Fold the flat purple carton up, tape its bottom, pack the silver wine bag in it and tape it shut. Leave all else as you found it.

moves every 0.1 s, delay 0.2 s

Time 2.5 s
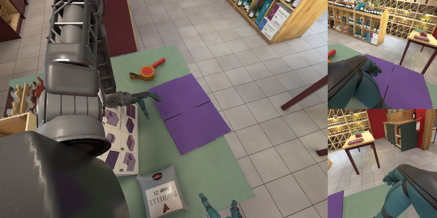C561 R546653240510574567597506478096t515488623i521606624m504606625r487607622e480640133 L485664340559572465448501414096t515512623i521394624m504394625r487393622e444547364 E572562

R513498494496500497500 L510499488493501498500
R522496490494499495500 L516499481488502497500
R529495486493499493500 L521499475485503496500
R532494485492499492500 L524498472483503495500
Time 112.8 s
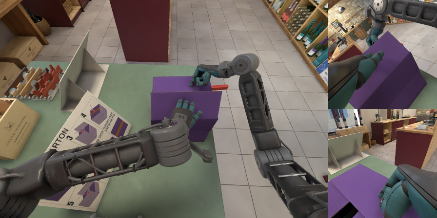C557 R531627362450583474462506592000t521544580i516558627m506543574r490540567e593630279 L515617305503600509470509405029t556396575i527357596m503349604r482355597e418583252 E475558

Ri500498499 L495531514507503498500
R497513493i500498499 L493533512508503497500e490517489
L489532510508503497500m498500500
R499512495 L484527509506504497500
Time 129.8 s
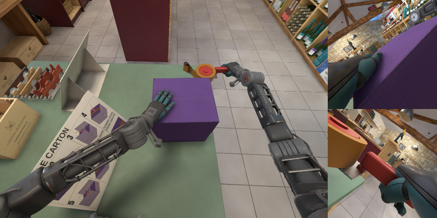C557 R592659413499592538479462590000t531577588i522599626m506540579r493521574e603622282 L497642333517592536461540417028t552395574i527357597m504347602r482355597e407597240 E475558

R509446507497492492500
R508449502500492493500 Li500502503
R507452496504492495500
R505457490508491496500
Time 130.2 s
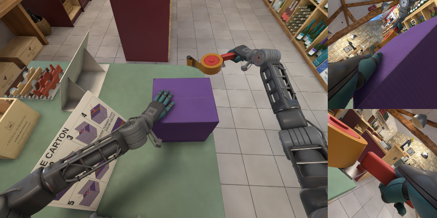C557 R596636416508593536463470588000t531577588i522599626m506540579r493521574e607611289 L497642333517592536461540417028t552395574i527357597m504347602r482355597e407597240 E475558

R504459486512490497500 Lm500508508
R503459484514490498500 Li500502502
R503459484514490499500
R503460485514490499500
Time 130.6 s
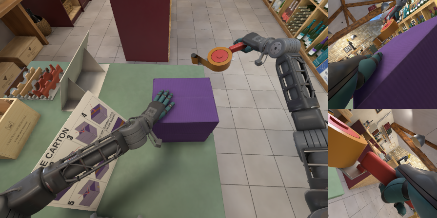C557 R599615412510584553447459575000t531577588i522599626m506540579r493521574e617608284 L497642333517592536461540417029t552395575i527356597m504347602r482355597e407597240 E475558

R504461485515490499500 Li500502503
R503463484514489498500
R502465483513489496500
R500470483512490494500
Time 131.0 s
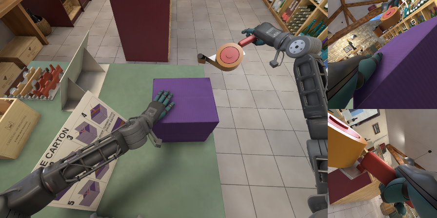C557 R600598406504569572435447555000t531577588i522599626m506540579r493521574e622608277 L497642333517592536461540417029t552395575i527356596m504347602r482355597e407597240 E475558

R497476483511490493500
R494481482510490491500
R493484481509490489500 Lt500500499
R493485481508490489500 Li499502502
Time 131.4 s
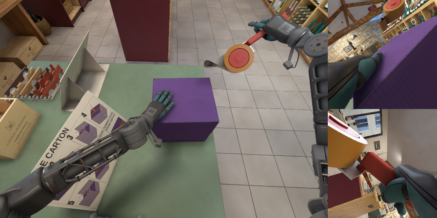C557 R599586400500554584421448534000t531577588i522599626m506540579r493521574e624610273 L497642333517592536461540417029t551395575i527356597m505347602r482355597e407597240 E475558

R494485481508491489500
R494485481508491489500 Lt503500500i500502501
R493486481508490488500 Li500503502r501501502
R493485482509490488500 Lt503501500i500502500
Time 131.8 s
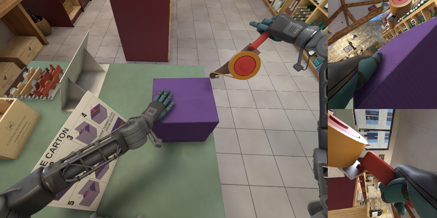C557 R597580393498543590410459517000t531577588i522599626m506540579r493521574e624611271 L497642333517592536461540417029t551395574i527357597m504347602r482355597e407597240 E475558

R494485482509490489500 Lm499507508
R493487482508491489500e505495497 Li500501500r500503503
R492489482507491489500 Li499503501r500504504
R489494484506492490500 Lt502501501m499507507r500503503
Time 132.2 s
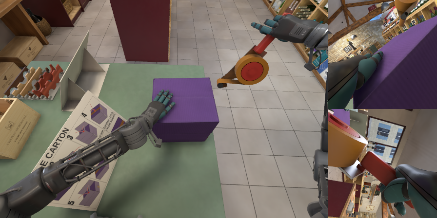C557 R594573385491530595403475498000t531577587i522599626m506540579r493521574e625612270 L497642333517592536461540417029t554395573i527357596m505346602r483355597e407597240 E475558

R486502485505493492500 Li500502501m499508508r500501501
R484507486505494494500 Lt502501502m499507507r500501501
R483509486505494494500 Lt500501502i500499500
R483510487504494494500 Lt501501502i500501502
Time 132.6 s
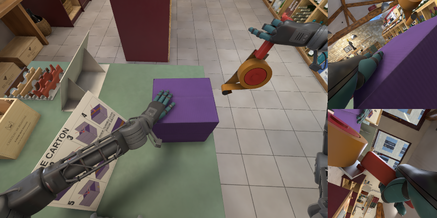C557 R587572378483521596402492484000t532577587i522599626m506540579r493521574e625614267 L497642333517592536461540417028t555395573i527358596m505347602r483355597e407597240 E475558

R483511487504494494500 Li500501501
R483511487504494494500 Li500502502
R483510487504494493500 Li500502503
R483510487504494493500 Lt502502502i500501503
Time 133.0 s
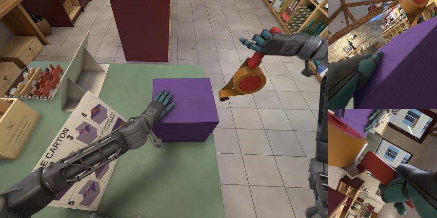C557 R579576373476514596403502476000t532577587i522599626m506540579r493521574e623619264 L497642333517592536461540417029t555395574i527358596m505346602r483355597e407597240 E475558

R482511486504494493500 Lr499502502
R483510487503494493500 Li500502503
R484509488503494493500e503501494 Li500501502
R488507491503495495500i499501499e502501495 L500508498
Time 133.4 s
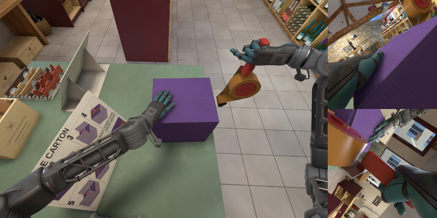C557 R572580368470511595406513469000t532577587i522599626m506540579r493521574e621621262 L497642333517592536461540417029t555396575i527357597m505347602r483355597e407597240 E475558

R492505493502497496500i498502499e501502497
R495502496i497502499e501500498 L500507498i500501501
Ri498500500e501499500
Ri500498501 Lt502501501
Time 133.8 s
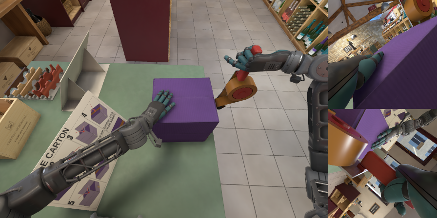C557 R567582364465508593409521464000t532578587i520601625m506540579r493521574e621622260 L497642333517592536461540417030t555396575i527356597m504346602r482355597e407597240 E475558

R501500500i502494502
Li501502502m498508507r500502502
Lt504502500
Lt503502500
R501499500 Lt503501500m499509509
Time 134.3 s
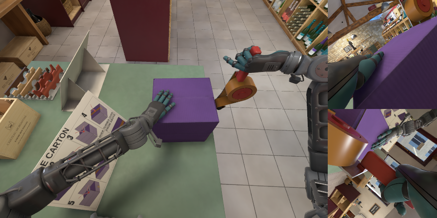C557 R567583364465508593409521464000t532577587i521599626m506540579r493521574e621622259 L497642333517592536461540417030t555396575i527356597m504347602r482355597e407597240 E475558

hold
Lt503501501
R500500499 Lt501501501r500502503
Lt502501501
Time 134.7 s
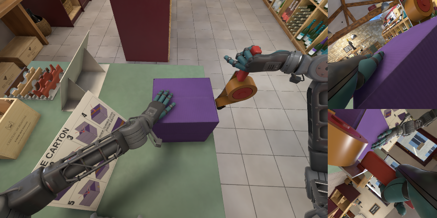C557 R567583364465508593409521464000t532577587i521598626m506540579r493521574e621622259 L497642333517592536461540417030t557396574i527357597m504347602r482355597e407597240 E475558

Lt501501501m498509509r500502502
R497500499500499499500
R493500499 Lt503502501i500501502
R488499499 Lt503502501
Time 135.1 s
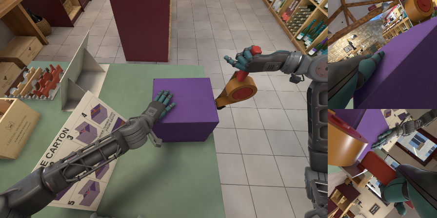C557 R567583364465508593409521464000t532577587i521598626m506540579r493521574e621622259 L497642333517592536461540417030t557396574i527357597m504347602r482355598e407597240 E475558

R484499498500499499500 Lt501501501m499509509
R482499498 Lt499500500i500504504
R481499498500499499500 Li499505504m499509510
R484499498500499499500 Li500504503r500502503
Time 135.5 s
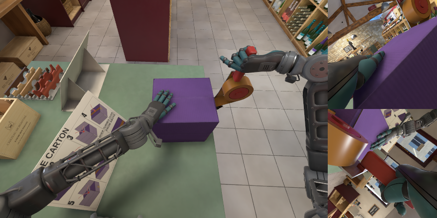C557 R562583364464507593410522463000t532577587i521598626m506540579r493521574e621622261 L497642333517592536461540417031t558397575i527356597m504347602r482356598e407597240 E475558

R487499498i500502499 Li500501500m499508509
R491498498i500504499 Lm499507508r500501502
R494495499i500506498 Lt499500501m499507507
R495489500499500500500i500505499 Lm499508509r500500501
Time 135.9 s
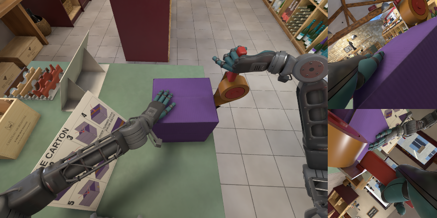C557 R556582363463507593411524462000t532577587i521598626m506540579r493522575e621621262 L497642333517592536461540417030t557397574i526358597m504347603r482356598e407597240 E475558

R494484500499500500500i500502500 Li501500501m500510510
R493481499499500500500i500496502 Lt499500501m500509509r501501501
R490481499499501499500 Lt499500502m500511511r501502502
R485483499499501496500 Li500502502m500509509r501501500
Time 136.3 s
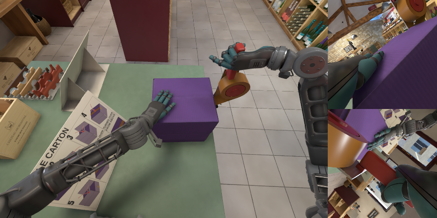C557 R554578363463508592412527462000t532578587i521605624m506540579r493522576e622618265 L497642333517592536461540417030t556396574i526357596m504346602r482355598e407597240 E475558

R481487499499500494500 Lm500508507
R478492499499500494500 Lt500501501m500508507
R476497499500501493500i500502499 Lt499500501m500506506r501500499
R475500499500501493500i500506497 Li500501502r501500499
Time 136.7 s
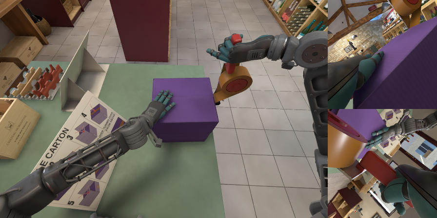C557 R547571363463512592415536462000t532577587i521601626m506540579r493522576e627605274 L497642333517592537461540417029t556396575i527357597m504347603r482356599e407597240 E475558

R475502499499500493500i500507497 L499507497t498500501r501500498
R475503500499500493500 Lt499500501i500501502m501506506r501500498
R476505500499501494500i500496500 Li500501501r501500498
R475506500499501494500i500488503 Lt499500501i500502502r501499496
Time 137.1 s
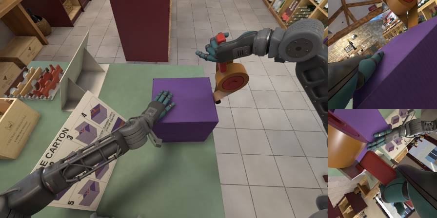C557 R536572363465517592421549462000t532578587i521607623m506540579r493522576e629592280 L497642333517592536461540417030t556396575i527356597m504347602r482356599e406597240 E475558

R474507500499501494500 L499507497t499500500i500503503r501498495
R473508500499501494500 Li500501501r501498495
R472511499499500494500 Lt500501500r500499498
R471512499499500494500 Lt499500501i500502501r499500501
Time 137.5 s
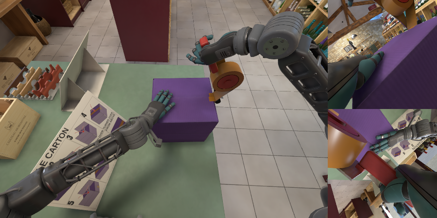C557 R527574363469521593429560462000t532577587i521597625m506540579r492522577e621590289 L497642333517592536461540417030t556396574i527356597m504346601r483355595e407597240 E475558

R470512500500501494500 Li500502502r499500502
R468512500500501494500 L499507498m501507508r499501503
R467512499499501494500 Li501503503m502507508r500502503
R466513499499501495500 Lt500501501i501502503
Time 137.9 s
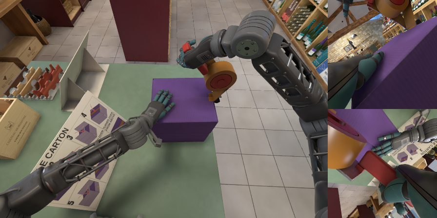C557 R515579363472526592440570462000t532577587i521596626m506540579r492523577e609593298 L496642333517592536462540417030t555396574i526356596m503346601r482353595e406597240 E475558

R464515499499501496500 Lt501501501m503508508
R464516499499501496500 Lt501500500i501503503
R465516499500501495500 Li501503503
R467516499500501496500 L501507496m503508509r500502502
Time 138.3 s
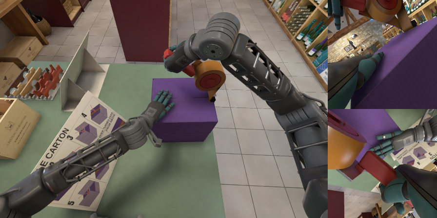C557 R502584363476530592451578462000t532577587i521596626m506540579r492523577e593593306 L496642333517592536462540417031t555397575i527356596m504346601r483354596e407597240 E475558

R468515499500501497500 Lt501500499
R470513499500500498500 Lt500500499
R472511499500500499500 Li500503504r500502503
R476510499500500499500 Lt499500500
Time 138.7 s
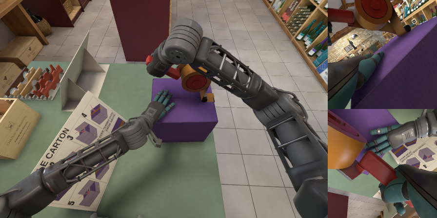C557 R490589363480532593459583462000t532577587i521596626m506540579r492523577e582592309 L496642333517592536462540417031t556396575i527356596m504346601r483354596e407597240 E475558

R479508499500500500500 Lr499502503
R484506499 Lm503508508r499503503
R490505499500500503500 Li500503503r499502502
Lm503508508
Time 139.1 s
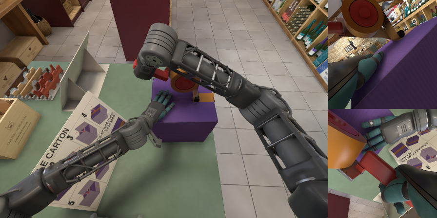C557 R479593363483534593466586462000t532577587i521596626m506540579r492523577e570591311 L496642333517592536462540417031t555396574i527356596m504346601r483354597e407597240 E475558

Lm503509509r500502503
Li500503503
hold
R499502498 L501505496i500503504r500505505
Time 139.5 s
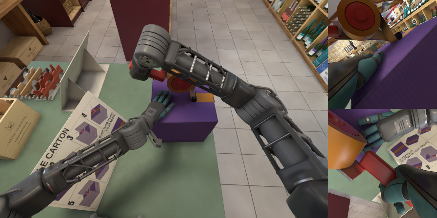C557 R477593363483534593466586462000t532577587i521596626m506540579r492523577e569591311 L496642333517592536462540417030t555396574i527356596m504346601r482354597e407597240 E475558

R497503498 L500497494r500506506
R495503499500500503500 L498491487r500505504
R493502499 L494490474i500501501r499501501
R490502499 L490492462497500501500i500498498r500497497
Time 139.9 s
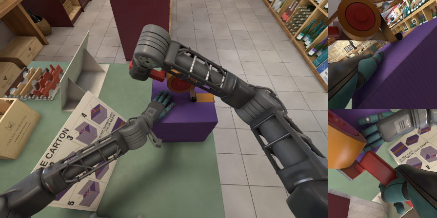C557 R477593363483534592466586462000t532577587i521596626m506540579r492523577e568591311 L496641332516592536461539416027t555396574i527359599m505350605r483358601e405596239 E475558

R489503499 L487498457497500501500i500498497r500496496e476494479
R489503500500500503500 L488505460497500501500i500498497m498494494e479498478
R488503500 L491514471m497493493
R488503499 L496521482r500499499
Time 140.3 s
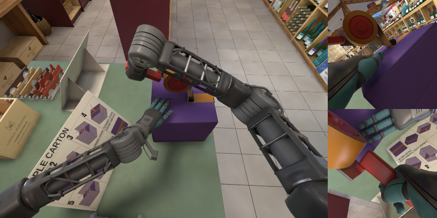C557 R473593363483534593467586462000t532577587i521596626m506540579r492523577e565590311 L492638317515593533461536415026t555396574i527358598m507354609r482356599e396594231 E475558

R488503499500500503500 L498520491m498499498
R485503499 L498519495m499502503
R480505499500500502500 L498516496t502500500i501502503m499503503
R475506498 Li500505507m499506508
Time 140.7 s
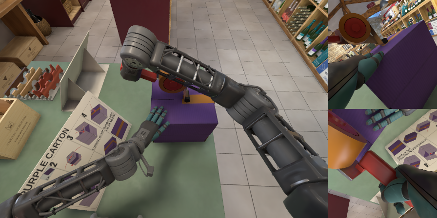C557 R469594363484534593468587462000t532577587i521596626m506540579r492523577e561590311 L490643311516593534461537416034t555396574i526353592m505342596r482352593e394599226 E475558

R471506498500500502500 Lt501501502i500507508m499504506
R470506498500500501500 Lt500501503i500506508m499508510r500506507
R469506498500499501500 Lt499502503i500507509r500506508
R469506498500499501500 Lt500502504i500509510m499510511r500507509
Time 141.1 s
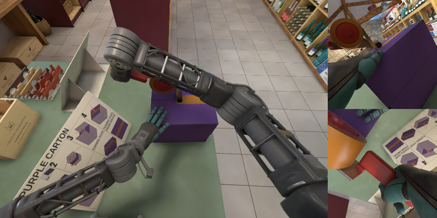C557 R459595363484535593470588462000t532577587i521596626m506540579r492523577e552588310 L490644310517592535461539417034t556395572i527352591m505341595r482350591e394600225 E475558

R469506498500500501500 Lt499502504i500509510r500508509
R469506498500500501500 Li501509511m499508510r501508509
R469505498500500501500 Li501508509m499508509r501508509
R471505498500500501500 Li501509510m499508510r501509510
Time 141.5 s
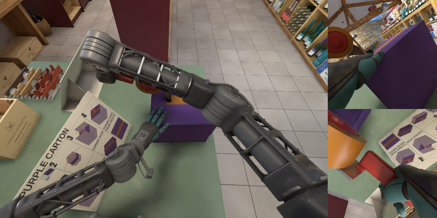C557 R447598363486535592474589462000t532577587i521596626m506540579r492523577e539584307 L490643310517592536461540417033t556396574i527354593m505343597r482352594e394600225 E475558

R472504498500500501500 Li500508509m499510512r501510510
R474503498500500501500e477489487 Li500510511m498510512r501511511
R476502498500500501500e480484488 Li500510511m498512512
R480503498500500500500e482483488 Lt498500501m498512512
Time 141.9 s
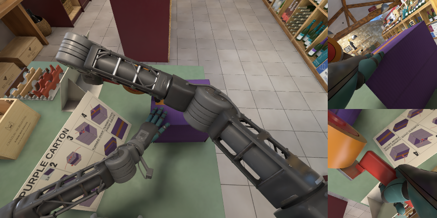C557 R433599362487536592477590462000t532578587i521596626m506540579r492522577e522577300 L490643310517591537461540417033t556397575i527355594m505344599r482353595e394600224 E475558

R485506498500499499500e485489488 Li500510510r501510511
R490508498500499499500e489495490 Lr501510511
R497509499500500498500e494496495 Lt498499500i500510510m498511511r501511511
R502509499499500497500r500500498e499497499 Lt498499500i500510510m498511511
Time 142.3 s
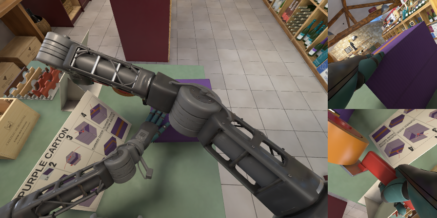C557 R426600362488536592479590462000t533577587i521597625m506540579r493521573e515572296 L490642310517591537461541418032t556397575i527356596m505345600r482355596e394600224 E475558

R504507499499500497500r500500496e502498501 Lm498512511
R504504498r500500496e502498502 Lm498512511e503494508
R503501498499500497500r500500496 Lt499499500m498512512
R501500498 Li500510510
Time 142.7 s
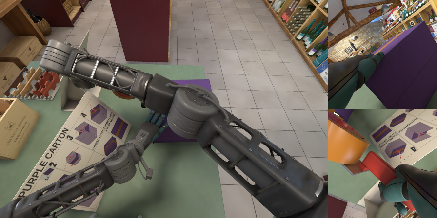C557 R425603362488536593481591463000t533577587i521597625m506540579r493521571e515570296 L490641310517591538461542418030t555396575i527356596m504346601r482355597e394599224 E475558

Lt501500499m498512512r500510510
Lt498499499m498512512
Lt500500499
Lt501500500r500509510
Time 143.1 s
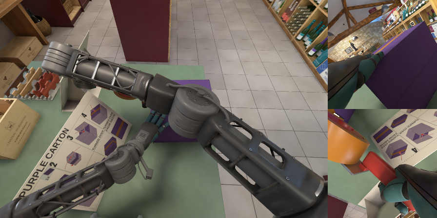C557 R426605362488536593482591462000t533577587i521598625m506540579r493521570e515572295 L490642310517591538461542418030t554396575i527357597m505346601r482356598e394600224 E475558

R500500498
R500500497 Li499509509
Lr501511511
Lr501512511
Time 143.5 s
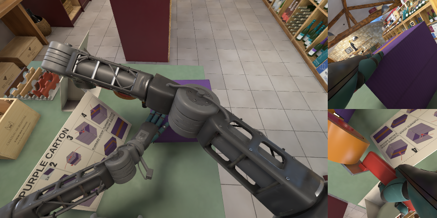C557 R426605362488536593482591462000t533577587i521598625m506540579r493521570e515571295 L490642310517591538461542418030t555396574i527357597m505346601r482355598e394600224 E475558

hold
Lr500511510
L498515497r500509508
L498514497
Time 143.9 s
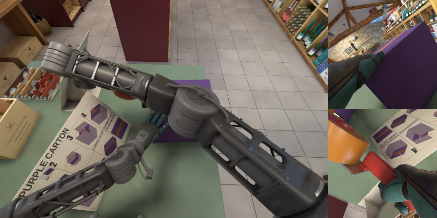C557 R426605362488536593482591462000t533577587i521598625m506540579r493521570e515572295 L490642310517591538461542418030t555396574i527357597m505346602r482356598e394600224 E475558

L498513497
hold
hold
Lr501509509
